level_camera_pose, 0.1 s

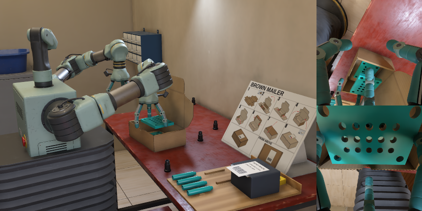R -55 506 1582, -1 100 -1, 1 -1 -100, 138, tips 0 -85 145, 72 43 145, -53 31 152. L -193 434 1751, 0 100 0, 10 0 100, 67, tips 0 41 144, 36 -20 144, -36 -20 144. Base. Camera 604, -1 26 96, 100 3 0
R486626645499600499501499400138t500500500i500500500m500500500 L452609688500600500510500600067t500500500i500500500m500500500 B500500500

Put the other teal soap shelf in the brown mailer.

R487636647499600500501500400125t498512504i490485505m496502499
